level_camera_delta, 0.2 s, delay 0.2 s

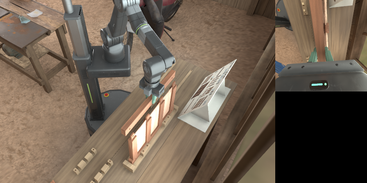R 51 940 721, -2 100 -1, 82 1 -57, 24. Base. Camera 2072, -1 77 63, 100 1 0

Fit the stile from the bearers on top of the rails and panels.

R521505487500500500476 B500500500
